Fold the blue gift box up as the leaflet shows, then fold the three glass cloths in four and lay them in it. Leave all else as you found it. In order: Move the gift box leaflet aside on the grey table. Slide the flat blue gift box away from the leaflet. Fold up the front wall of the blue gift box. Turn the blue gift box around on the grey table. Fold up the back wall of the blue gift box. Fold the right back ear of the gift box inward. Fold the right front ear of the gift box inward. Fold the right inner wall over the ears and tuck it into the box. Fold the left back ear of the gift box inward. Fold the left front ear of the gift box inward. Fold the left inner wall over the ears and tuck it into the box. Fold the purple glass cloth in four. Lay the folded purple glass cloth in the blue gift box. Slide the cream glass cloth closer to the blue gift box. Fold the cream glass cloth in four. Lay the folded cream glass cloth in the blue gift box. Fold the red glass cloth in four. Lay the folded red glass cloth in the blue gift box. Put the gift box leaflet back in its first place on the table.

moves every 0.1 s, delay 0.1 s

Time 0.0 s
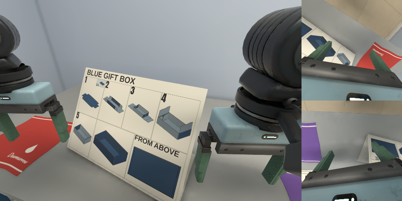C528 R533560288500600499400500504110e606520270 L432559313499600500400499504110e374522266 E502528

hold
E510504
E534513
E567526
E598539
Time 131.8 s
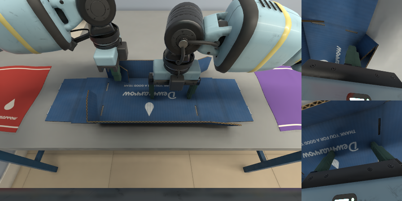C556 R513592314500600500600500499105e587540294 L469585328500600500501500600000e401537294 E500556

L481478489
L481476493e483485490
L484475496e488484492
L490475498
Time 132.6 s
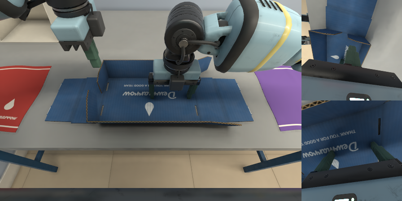C556 R513592314500600501600500499105e587540294 L462564321500600500501500600000e393527289 E500556

hold
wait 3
L501501501
hold
L500501501
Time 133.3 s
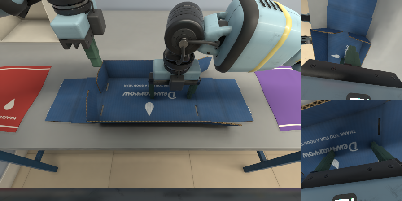C556 R513592314500600500600500499105e587540294 L462564321500600500501500600000e394526289 E500556

hold
hold
R500501499499499501497 L496501500500500499500
R500492498499498501489 L491501499500500498500
R500481495500493501500 L486500497500500497500
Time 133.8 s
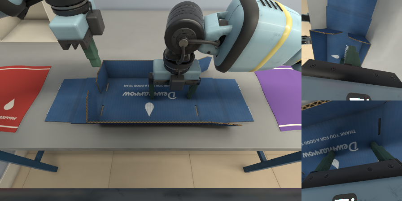C556 R513591314500600500600500499097e587540293 L461564321501600500501500600000e393526288 E500556

R499473492500489500493 L484499496500500496500
R499472490500486500500 L483500496500500495500
R498475489500484500497 L482500496500500495500
R498482490500483500500 L482500496500500495500
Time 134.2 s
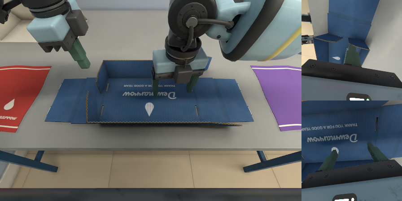C556 R512580310500600500599500517084e587535293 L454564319508600500501500600000e385528284 E500556

R498487491500483500497 L482500496500500496500
R499492491499483500500 L482501496500500496500
R499494491500483500500 L483500496500500495500e483502484
R498495491500484500500 L482500496500500495500e483501483
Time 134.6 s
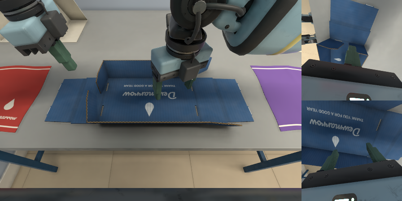C556 R512575306499600499591501542081e587532293 L446564318515599500501500600000e377531278 E500556

R498495492500484500496 L482500496500500496500
R499495492500484500500 L482501496500500496500
R499494492500483500500 L483500497500500495500
R498495492500483500500 L483502496500500495500
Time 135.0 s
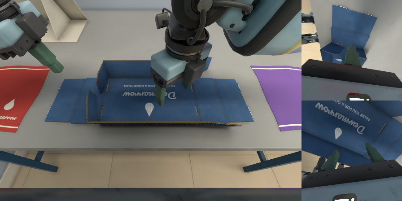C556 R511573303499600500577501563077e586532293 L438564316522598500501500600000e370533270 E500556

R498495492500484500496 L483503496500500494500
R498495491500484500500 L484506497500500493500
R498495491500484500500e498495500 L485508497500500492500
R499495492500483500500e498495500 L487510497500500491500
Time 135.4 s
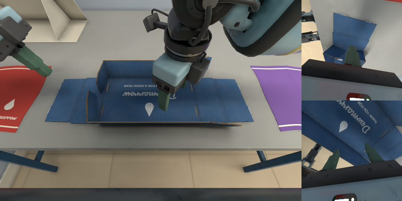C556 R510571299499600500559501581073e586531293 L431566315531595500501500600000e363536262 E500556

R499496492500483500497e500492499 L487511498500500491500
R499498491500484500500e500493499 L487510498500500491500
R499500490500484500500 L487509497500500491500
R499502489500484500500 L486511497500500491500
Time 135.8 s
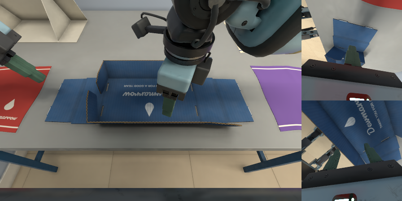C556 R510569295499600500537500593070e586528293 L425571313544590500501500600000e358539253 E500556

R499502490500484500500 L486510498500500491500
R499502490500483500500 L486510498500500491500
R499504490500484500500 L487510498500500492500
R499512491500487500500 L488511497500500492500
